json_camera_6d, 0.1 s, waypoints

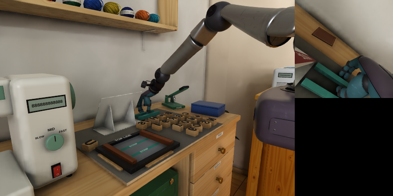R -15 79 988, 1 98 20, -71 -13 69, 25, tips 15 27 124, 24 67 126, 7 67 126, -10 40 66, -22 39 59. Base. Camera 1062, -1 -98 -20
{"arm": {"position": [-0.015, 0.079, 0.988], "rotation": [-0.701, 0.154, -0.697, -0.713, -0.131, 0.688], "gripper": 0.025, "thumb": [0.015, 0.027, 0.124], "index": [0.024, 0.067, 0.126], "middle": [0.007, 0.067, 0.126], "ring": [-0.010, 0.040, 0.066], "little": [-0.022, 0.039, 0.059]}, "base": [0.000, 0.000, 0.000]}

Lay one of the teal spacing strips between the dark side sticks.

{"arm": {"position": [-0.015, 0.080, 0.988], "rotation": [-0.695, 0.155, -0.702, -0.718, -0.130, 0.683], "gripper": 0.022, "thumb": [0.015, 0.029, 0.124], "index": [0.024, 0.064, 0.126], "middle": [0.007, 0.064, 0.126], "ring": [-0.010, 0.040, 0.065], "little": [-0.022, 0.039, 0.058]}, "base": [0.000, 0.000, 0.000]}
